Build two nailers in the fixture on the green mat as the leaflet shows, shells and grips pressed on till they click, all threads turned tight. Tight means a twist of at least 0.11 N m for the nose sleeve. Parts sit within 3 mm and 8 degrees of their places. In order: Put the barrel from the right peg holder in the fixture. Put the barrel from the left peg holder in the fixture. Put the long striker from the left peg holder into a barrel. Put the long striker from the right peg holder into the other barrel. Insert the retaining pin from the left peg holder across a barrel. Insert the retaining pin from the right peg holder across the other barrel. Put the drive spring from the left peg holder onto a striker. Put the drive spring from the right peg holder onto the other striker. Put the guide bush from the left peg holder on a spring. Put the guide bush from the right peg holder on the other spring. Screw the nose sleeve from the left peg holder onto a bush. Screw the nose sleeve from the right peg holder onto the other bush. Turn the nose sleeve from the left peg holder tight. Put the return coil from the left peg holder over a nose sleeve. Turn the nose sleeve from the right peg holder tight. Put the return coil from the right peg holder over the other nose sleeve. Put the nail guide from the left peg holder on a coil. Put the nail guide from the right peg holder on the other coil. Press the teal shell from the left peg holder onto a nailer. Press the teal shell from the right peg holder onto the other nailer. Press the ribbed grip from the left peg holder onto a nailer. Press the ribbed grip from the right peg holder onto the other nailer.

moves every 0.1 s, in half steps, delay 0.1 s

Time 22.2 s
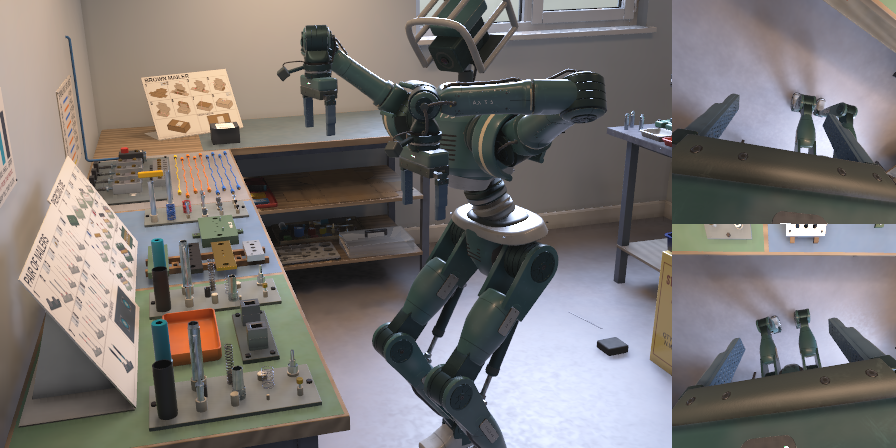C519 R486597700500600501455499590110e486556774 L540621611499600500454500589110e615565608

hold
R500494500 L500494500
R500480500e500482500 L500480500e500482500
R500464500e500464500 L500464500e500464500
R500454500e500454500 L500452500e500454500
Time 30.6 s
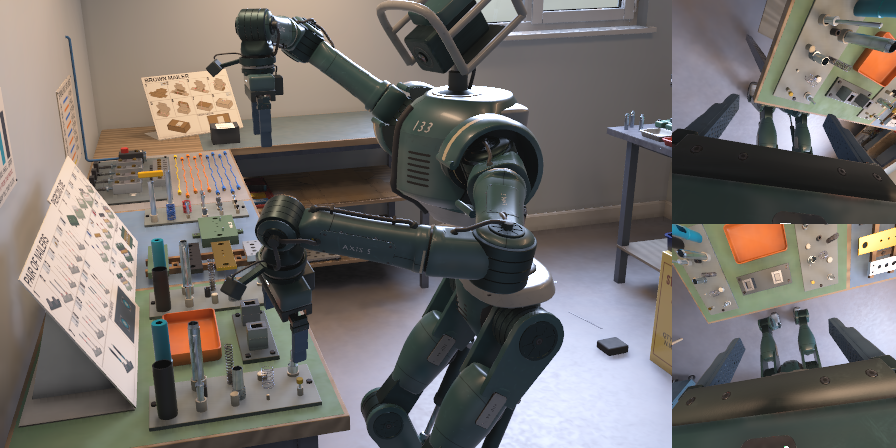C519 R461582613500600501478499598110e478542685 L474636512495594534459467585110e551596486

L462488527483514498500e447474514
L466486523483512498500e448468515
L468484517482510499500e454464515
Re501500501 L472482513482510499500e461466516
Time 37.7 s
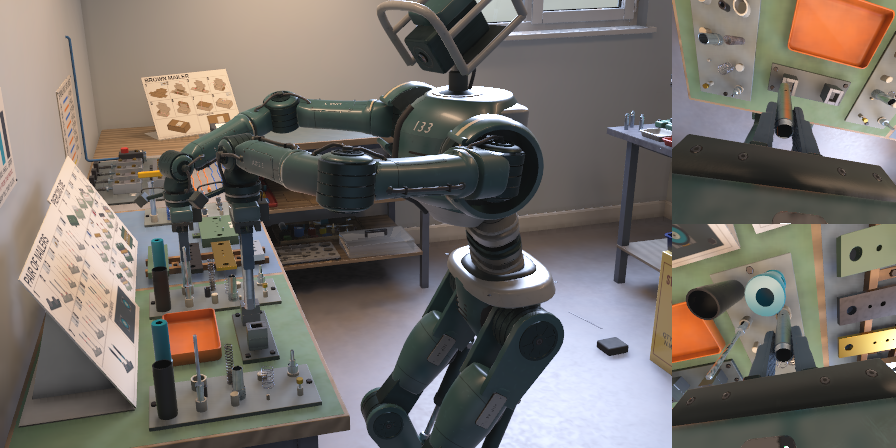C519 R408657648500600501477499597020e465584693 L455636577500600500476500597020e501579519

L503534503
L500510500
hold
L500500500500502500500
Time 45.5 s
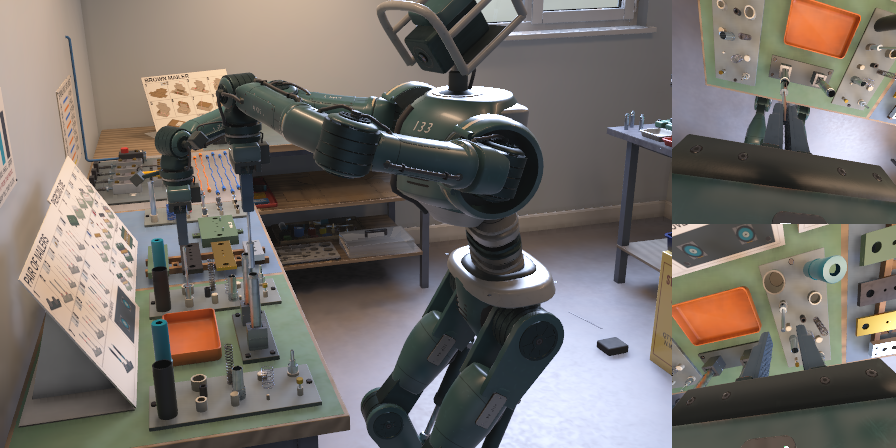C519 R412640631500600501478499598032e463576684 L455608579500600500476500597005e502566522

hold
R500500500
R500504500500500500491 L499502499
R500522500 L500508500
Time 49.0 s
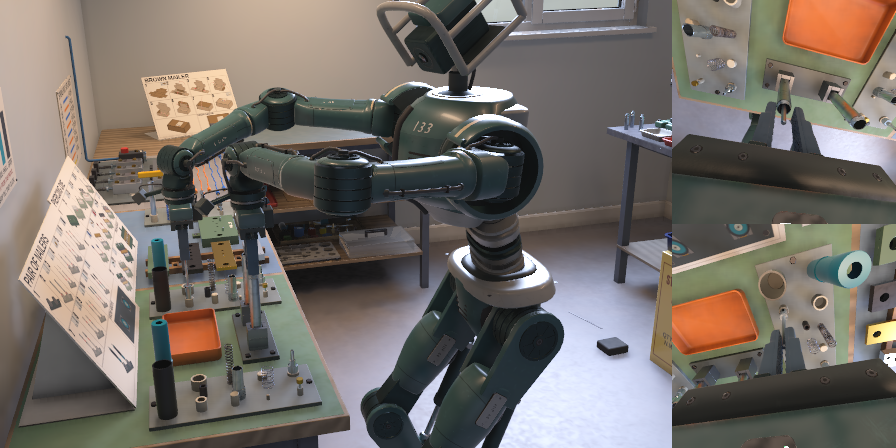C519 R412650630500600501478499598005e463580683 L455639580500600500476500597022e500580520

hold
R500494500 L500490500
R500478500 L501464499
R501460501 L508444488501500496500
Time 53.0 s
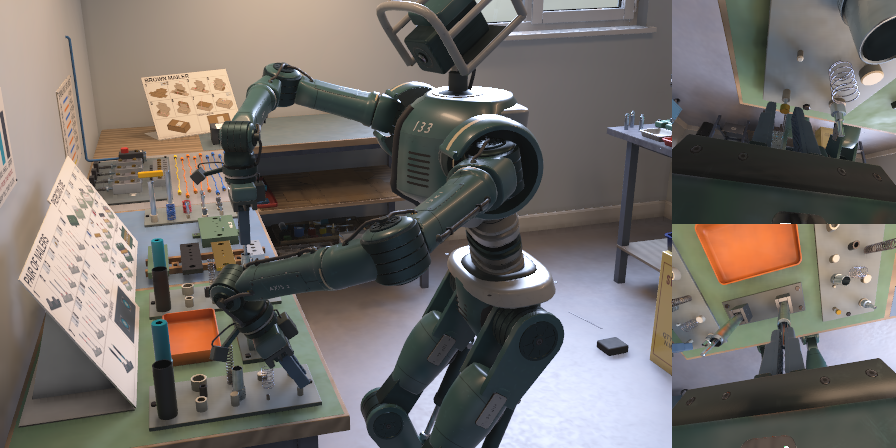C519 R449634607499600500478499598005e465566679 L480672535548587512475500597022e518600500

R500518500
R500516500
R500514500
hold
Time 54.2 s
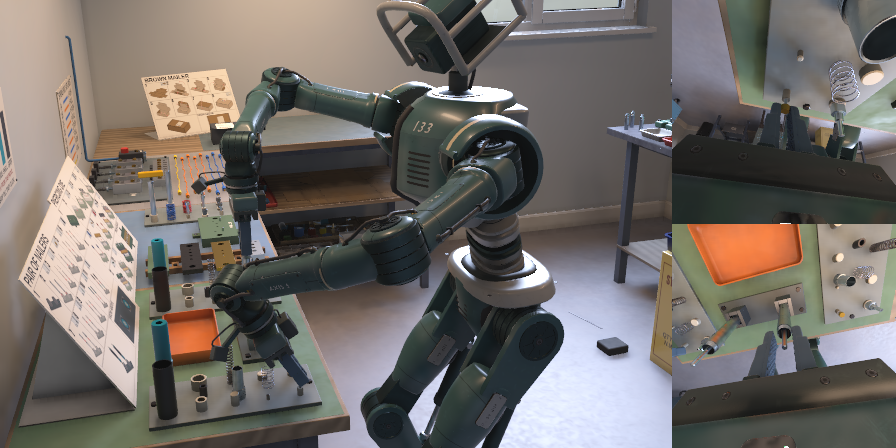C519 R449638607499600501478499598022e465568679 L480672535548587512475500597010e518600500

R505442524504500490500 L499442504499500504500
R509454546505500480500 L499424510498500509500
R511494565506500473500e505504539 L498434523497500519500
R513536572507500469500 L497460533493500529500
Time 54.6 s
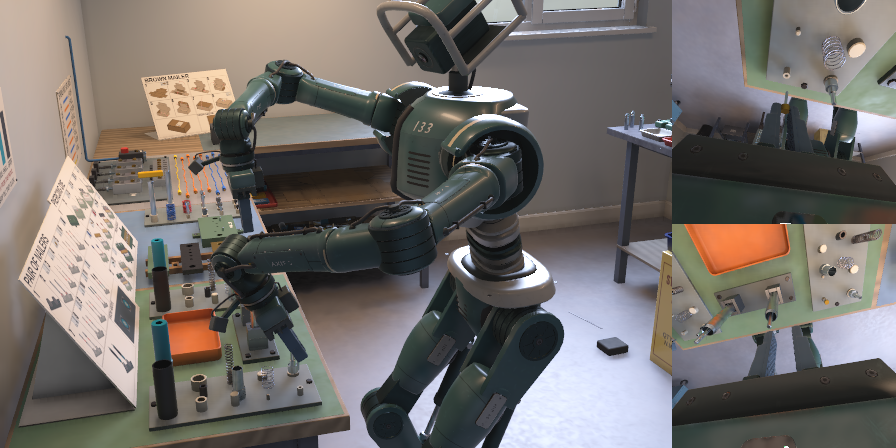C519 R450628614509600503478499598022e466565683 L480659537543590511475500597010e521595498

R514564573510500466500 L496480537491500533500e518474487
R514574573509500467500 L496492540492500536500
R514576570507500469500 L496496540492500536500
R513578566507500471500 L496496540493500534500
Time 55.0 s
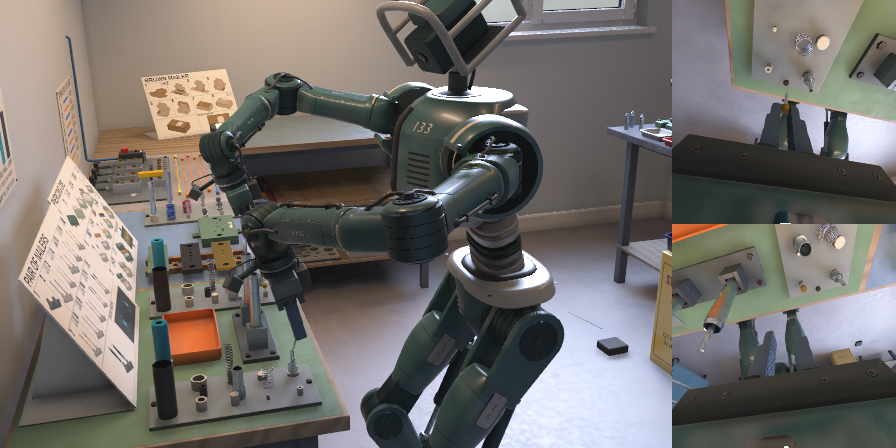C519 R453641630534594509478499598022e465573691 L479655545519598505476500597010e525590495

R509582552506500479500 L496498540493500534500
R506582535504500484500 L496500540493500534500
R504574520502500491500 L496500540492500536500
R503566508501500496500e495528487 L496502540492500536500
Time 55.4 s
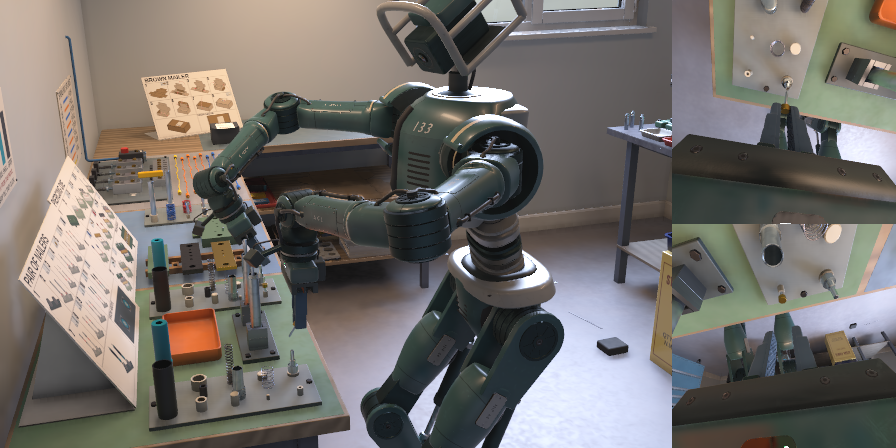C519 R455659640548587512478499598022e465585694 L478654554493600498475500597010e526589494

R501540501 L496504540492502536500
R500514500 L496506540493502534500
L496508540493500534500e470510521
L499510540492500536500
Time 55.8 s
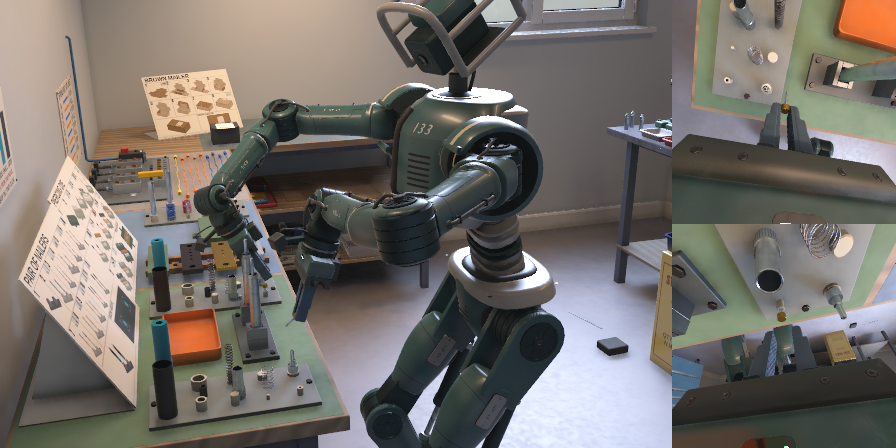C519 R455666640549586512478499598022e464589693 L477656562467594492476500597010e522591497

L498510541492500536500
L498512541492500536500
L496514540492500536500
R500500500 L496516540492500536500
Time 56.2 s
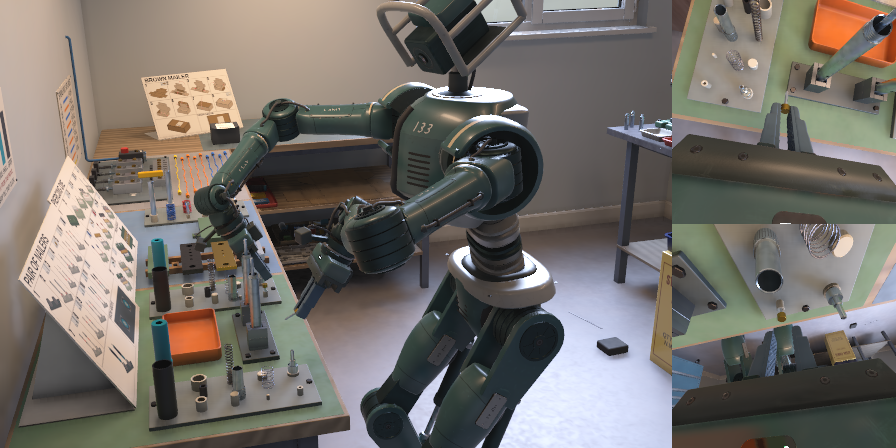C519 R455666640549586512478499598022e464588693 L477658571444581486476500597010e513597504

L498514541492500536500
L498514541492500536500e460544564
L490514537492502536500e467538565
L480514533493502534500e476536562
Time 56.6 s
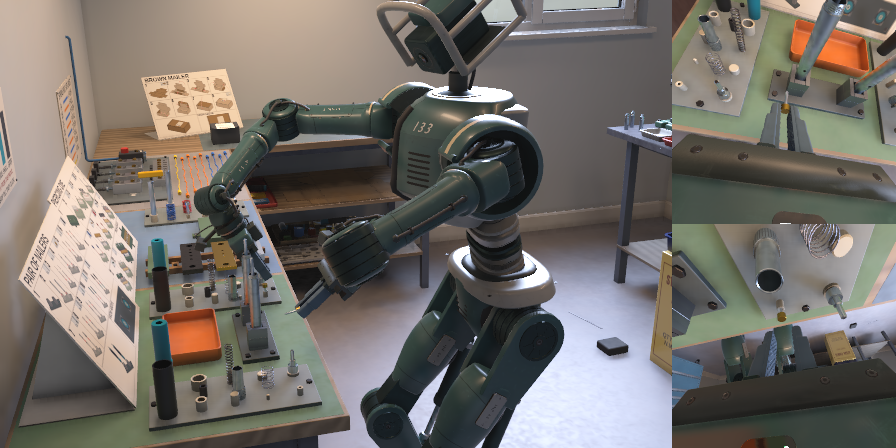C519 R455666640549586512478499598022e464588693 L476662580424562481476500597010e504607517

L464508519495500523500e484516535
L452504502498500511500e495496506
L462500495e500488494
L484500496
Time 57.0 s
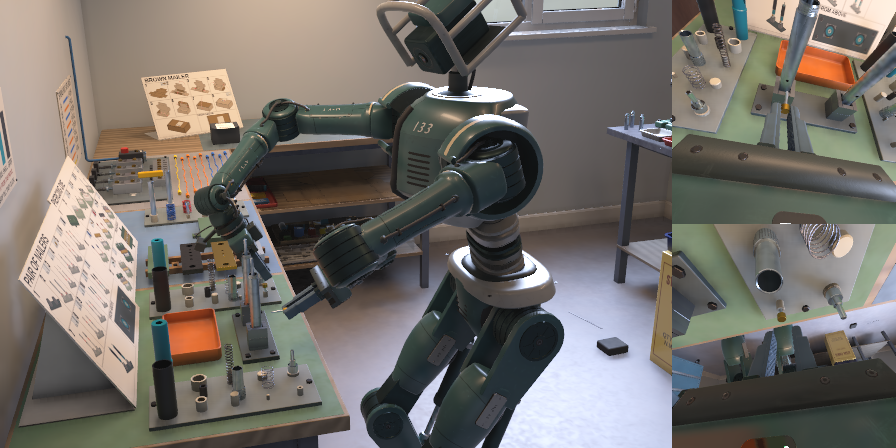C519 R455666640549586512478499598022e464588693 L468663583416550479476500597010e500611525

hold
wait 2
R500504500 L497500497
R499508501 L493500496
R499512501 L490500496
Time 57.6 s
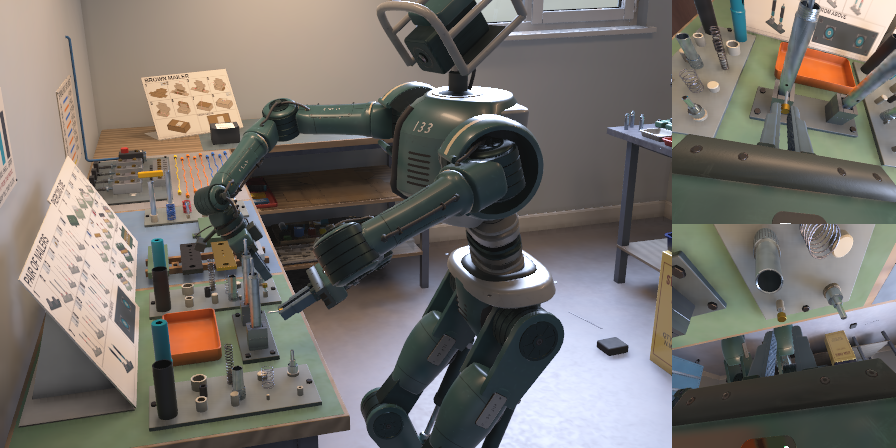C519 R455666640549586512478499598022e464588692 L467663582416550480477500597010e501610525

R500512500 L490502496
R500512500 L490502496
R500510500 L490500499
R500510500 L490498499
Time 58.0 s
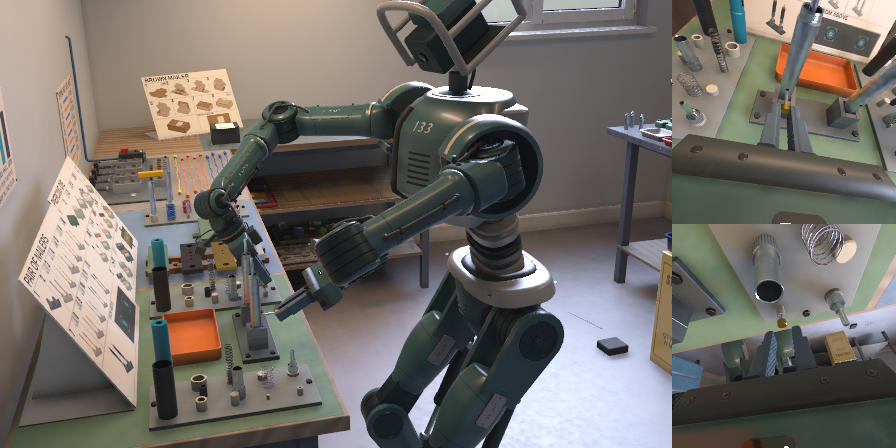C519 R455669641549586512478499598022e464590692 L465664581416550479476500597010e501609524

R500512500 L489500498
R500512500 L489500498
R500510500 L490500499
R500506500 L491500498
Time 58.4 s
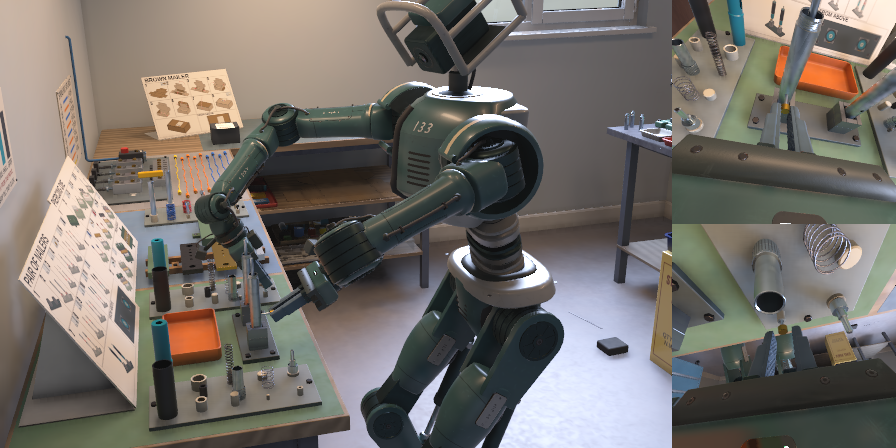C519 R455671641549586512478499598022e464591691 L463664581416550479477500597010e501609523

L490500496
L489500498
L489500498
L490500496e497490500
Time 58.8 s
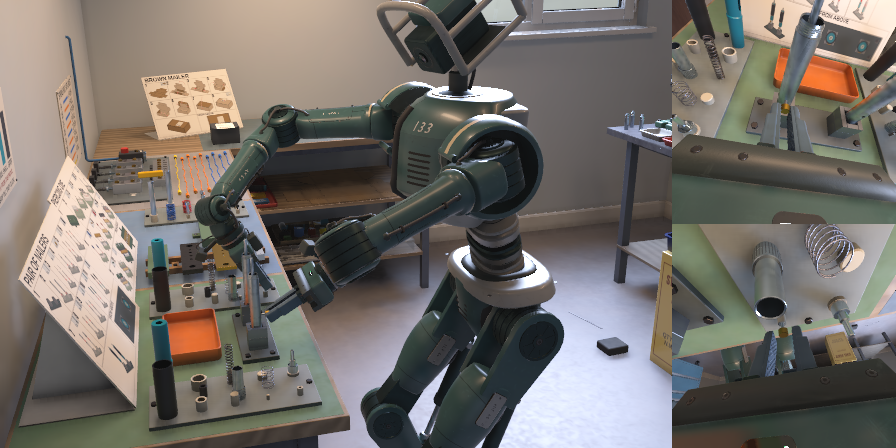C519 R455672640549586512478499598022e464592691 L460664580416550479476500597010e501608523

L491500498
L494500500
hold
hold
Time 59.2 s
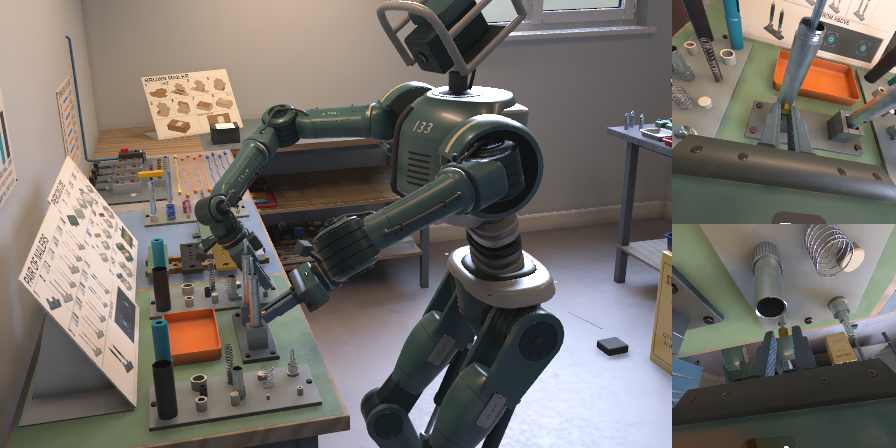C519 R455672640549586512478499598022e464592691 L458664580416550479476500597010e501607523

hold
hold
R500500500500500500478 L499500499500500500518
hold
hold
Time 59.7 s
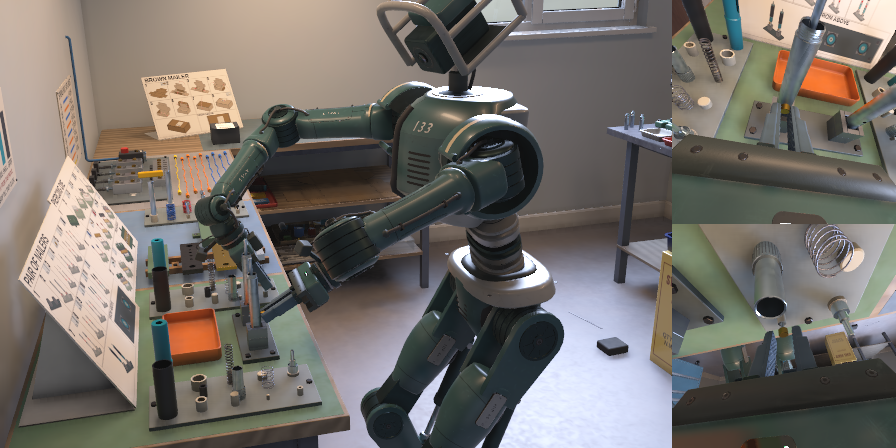C519 R455672640549586512478499598019e464592691 L458664580416550480477500597015e501607523

hold
R500498500 L504500501
R500482500 L526498505
R500462500 L549496509501500496500
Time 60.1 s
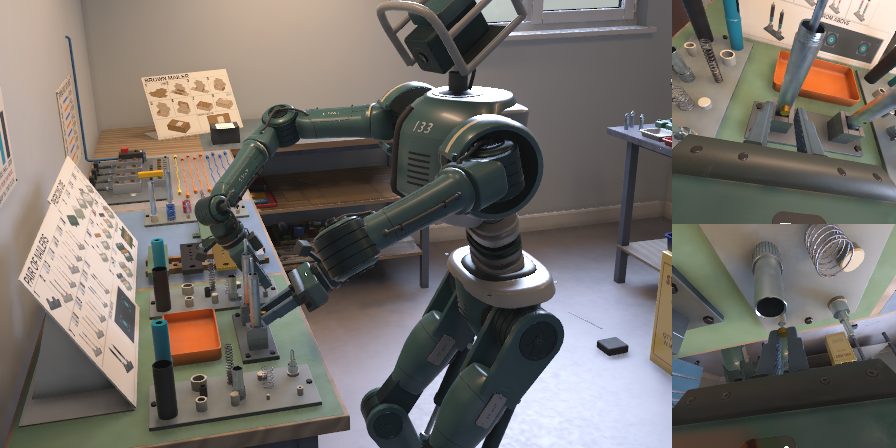C519 R455672641549586512478499598010e464592691 L458663580416550479476500597028e501607522

R503438497499500507500 L557486500504500487500e505496488
R507426490498500514500 L549472485505500477500
R509448484495500523500 L516462468506498470500
R513480480493498531500 L483460460507498466500
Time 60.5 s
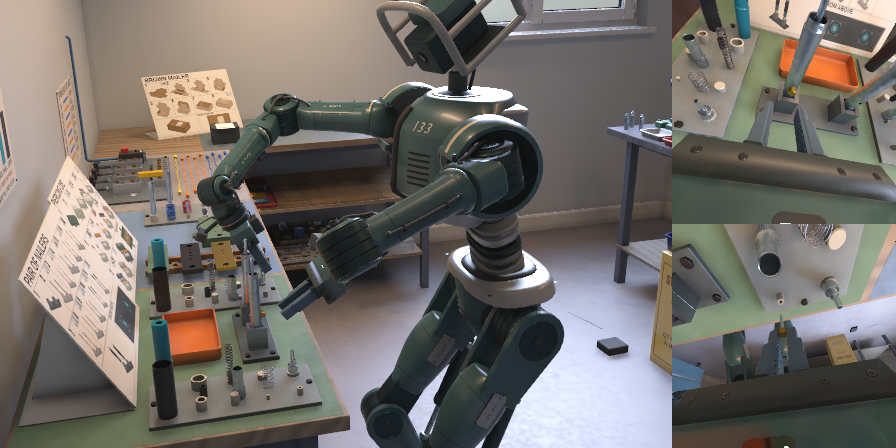C519 R456660640544589511478499598010e465584695 L469660580421558481477500597028e502606520

R515500478490498534500 L467460453508500464500
R516508477490500534500 L467460453507500466500
R516510477490500534500 L468464455507500466500e534444460
R516510477490500534500 L467470456508500464500e528452469
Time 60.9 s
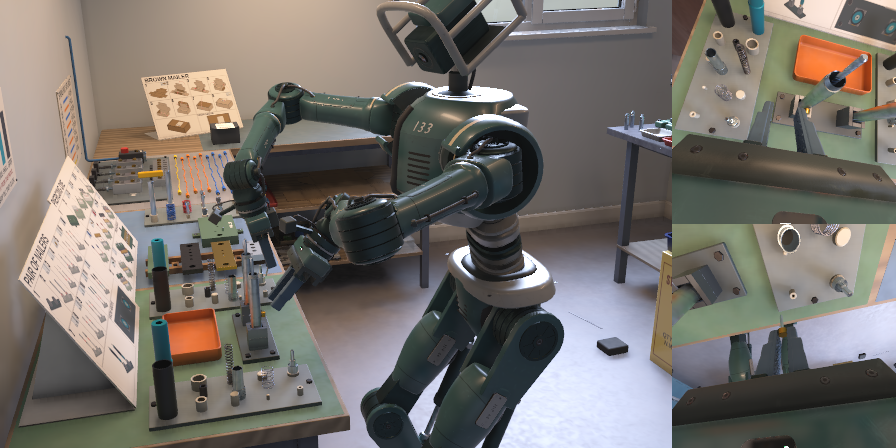C519 R459658635520598506477499597010e467579700 L464651570438577484476500597028e510593507

R515508478490500534500e501494501 L467476453508498464500e523464478
R516508477492500536500e498484490 L468480455508498464500
R517508478493500534500 L470486456508500464500
R516506479493500534500 L471488455510500466500
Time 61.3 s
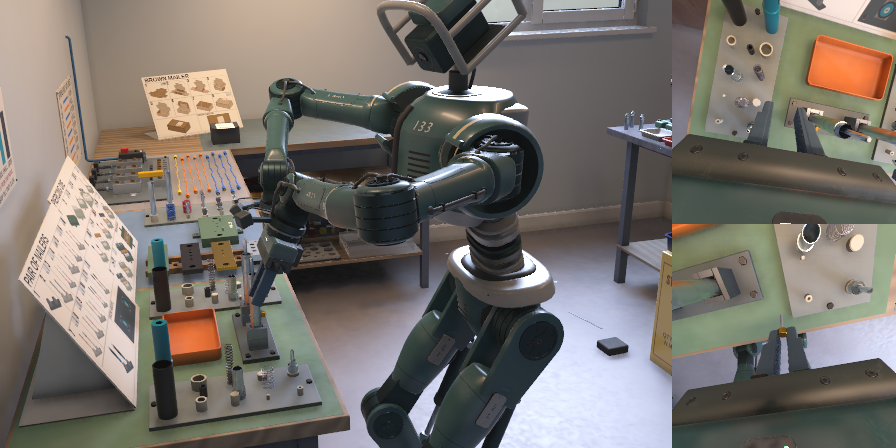C519 R462661630493600499478499597010e467577700 L457645560461592490475500597028e515585502

R515506478490500534500 L470492453507500466500
R516508477490500534500 L470498456507500466500
R516506477492500536500 L473522462507500469500
R516506477492500536500 L477546466506500473500
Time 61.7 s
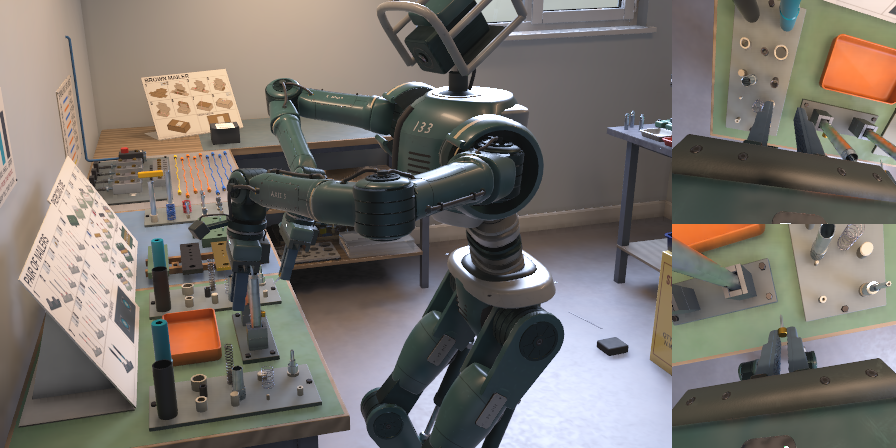C519 R465662625467594493478499597010e465578694 L450643550486599497475500597028e514584503

R515504478492500536500 L485560478504500484500
R516504479492500536500e486530438 L493560490501500493500
R515502478492500536500 L500536497
R517504478492500536500 L501512499
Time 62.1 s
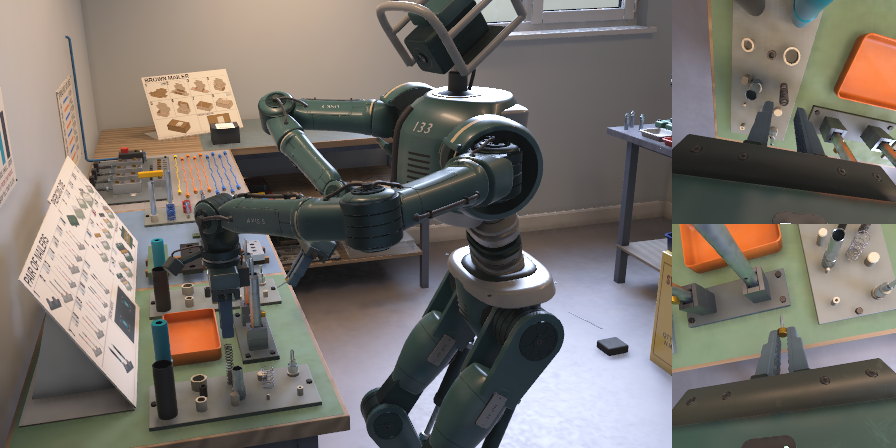C519 R469663621443581488478499597010e462584682 L447655546500600500475500597028e510590507

R517502478492500536500
R510502477490498534500
R486502474493500531500e506524440
R461502472494500527500e506492446
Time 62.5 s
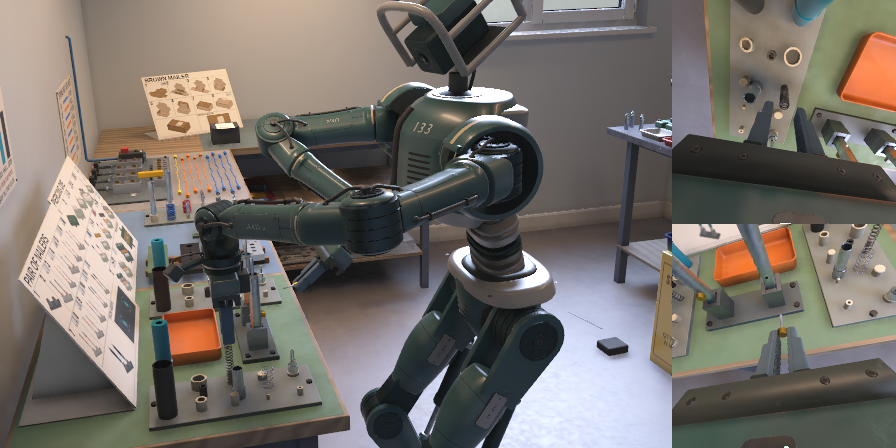C519 R472663616423562482477500597010e462594666 L447656545500600500475500597028e510591507

R445500474495500517500e502472472
R445500483
R464500492
hold
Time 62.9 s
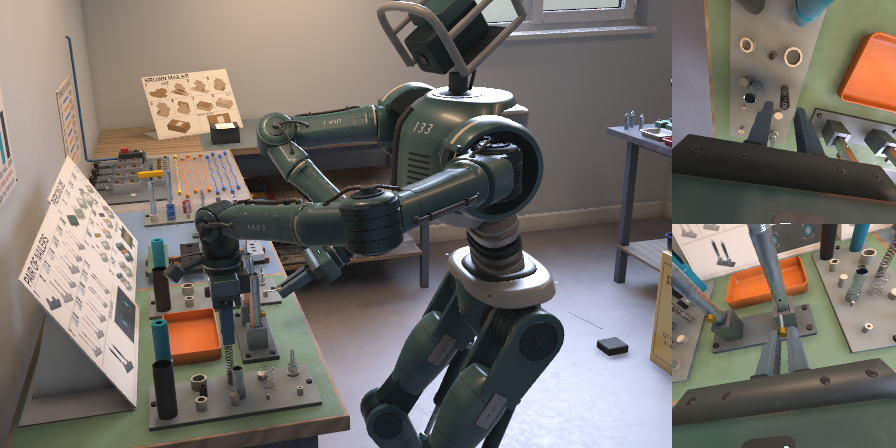C519 R462663610416550480477500597010e463591660 L447656545500600500475500597028e510591507

R500500500501500501500
hold
hold
R500500500
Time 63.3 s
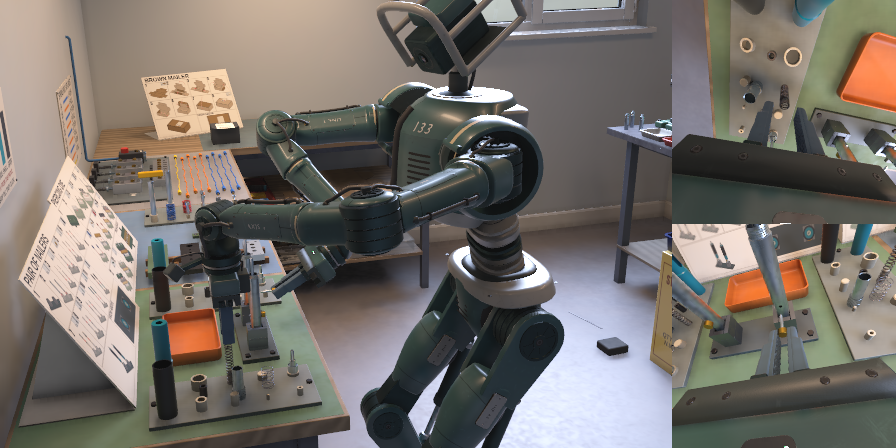C519 R460663610416550481477499597010e463590660 L447656545500600500475500597028e510591507

R496500499 L500504500
R490498499 L500508500
R489498498499502501500 L500512500e499498501
R489500498 L500512500
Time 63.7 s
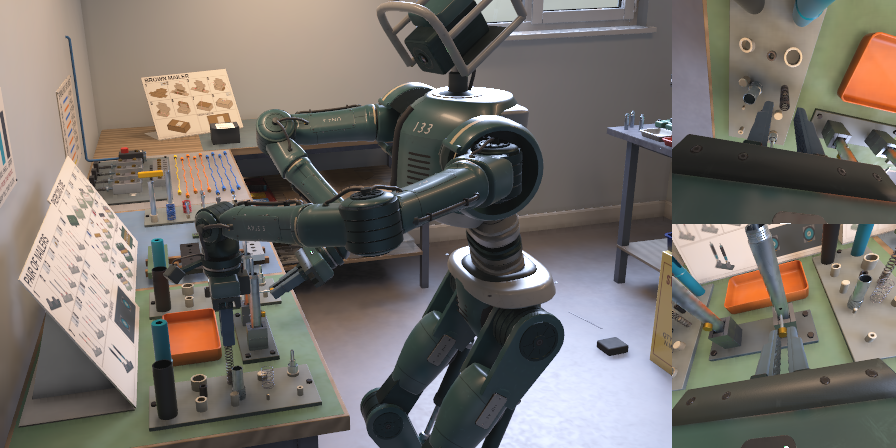C519 R459663610415550481477499597010e463589661 L447657545500600500475500597028e510591507

R489500498 L499510501
R489500498 L500510500
R489500498 L500510500
R490500499 L500510500
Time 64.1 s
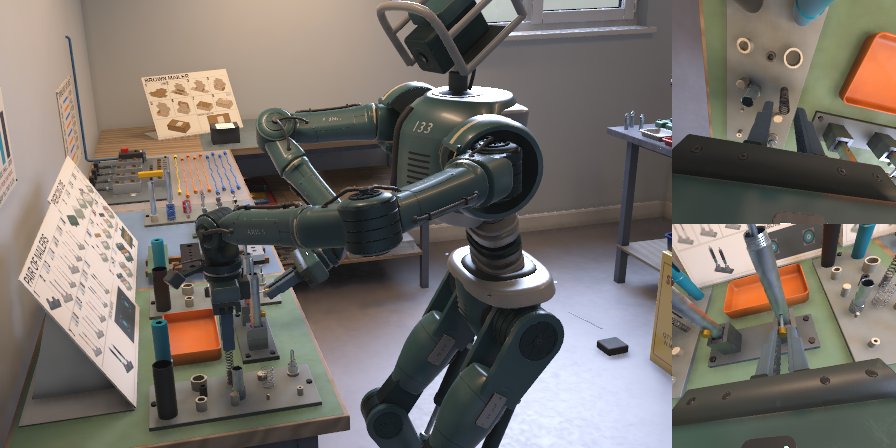C519 R457663609415549481478500598010e463589661 L447660545500600500475500597028e510591507

R489500498 L500510500
R490500496 L500510500
R490500496 L500512500
R489500498 L500510500
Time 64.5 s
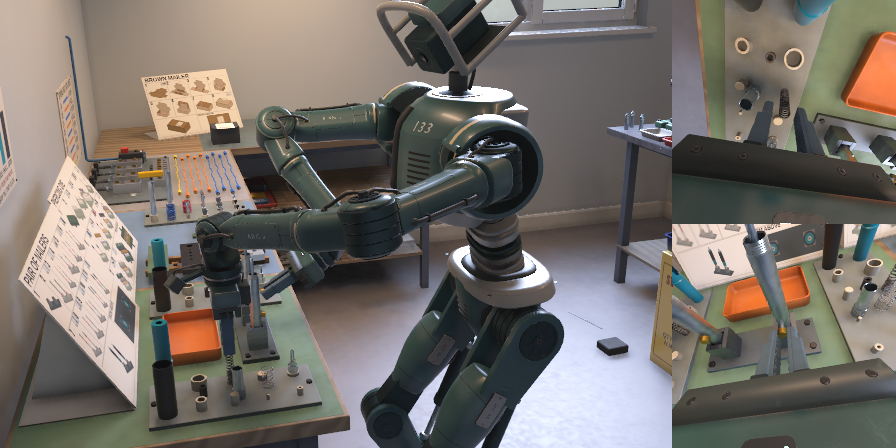C519 R454663609415549481478500598010e463588662 L447662545500600500475500597028e510592507

R489500498 L500506500
R489500498
R489500498
R490502499
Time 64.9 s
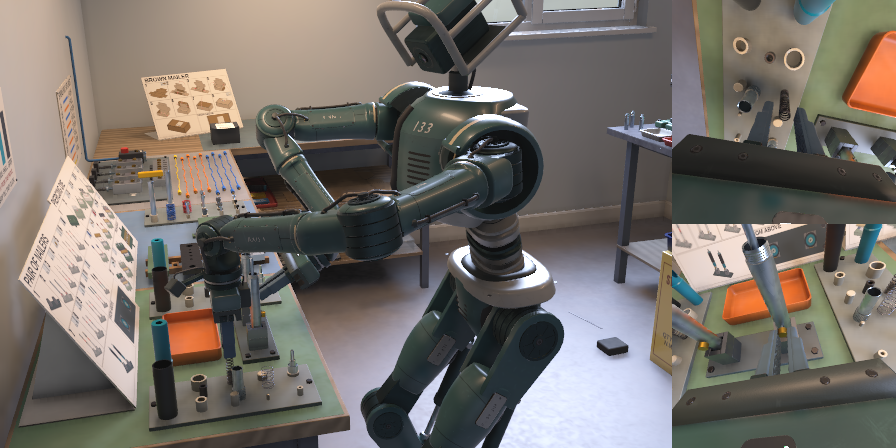C519 R452663608415549481478500598010e463587662 L447663545500600500475500597028e509593507

R493502499
hold
hold
R500500500
hold
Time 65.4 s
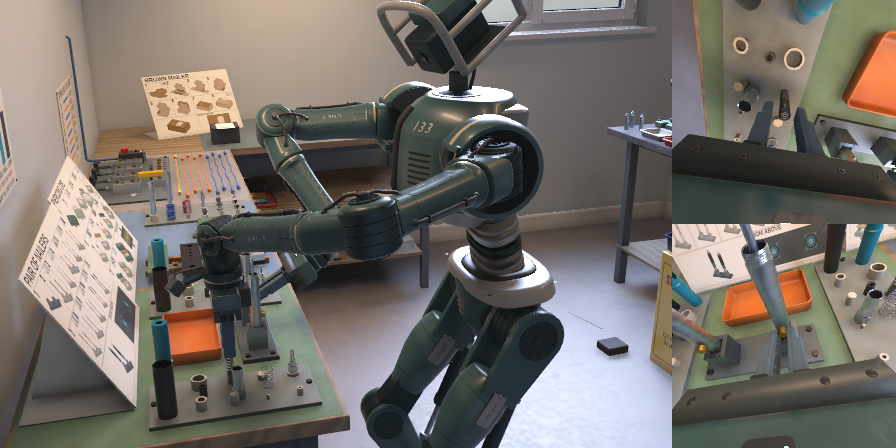C519 R451663608415549481478500598010e463587663 L447663545500600500475500597028e510593507

hold
hold
R499500499500500500518 L500500500500500500472
hold
hold
